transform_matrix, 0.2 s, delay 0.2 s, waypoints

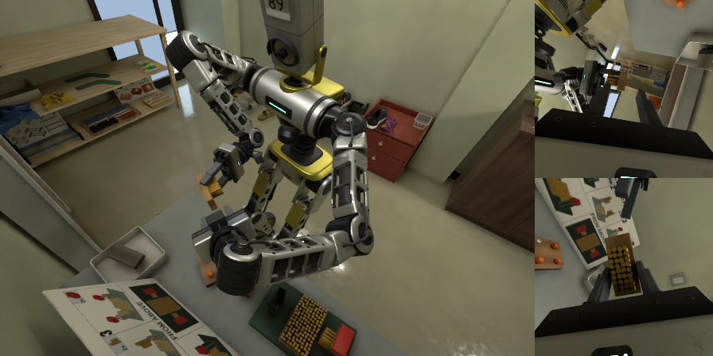R 423 66 246, 95 28 -13, 16 -10 98, 43. L 469 178 277, -29 -80 -52, 96 -24 -17, 45. Base. Camera 611 479 754, -48 -49 -73, -74 67 4
right matrix: -0.263 0.165 0.951 0.423 0.954 -0.100 0.282 0.066 0.141 0.981 -0.131 0.246; gripper: 0.043
left matrix: -0.011 0.957 -0.291 0.469 0.546 -0.238 -0.803 0.178 -0.837 -0.167 -0.520 0.277; gripper: 0.045
base: 0.000 0.000 0.000

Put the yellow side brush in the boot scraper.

right matrix: -0.262 0.166 0.951 0.424 0.954 -0.102 0.281 0.066 0.144 0.981 -0.131 0.247; gripper: 0.033
left matrix: -0.014 0.956 -0.292 0.465 0.545 -0.237 -0.804 0.165 -0.838 -0.170 -0.518 0.273
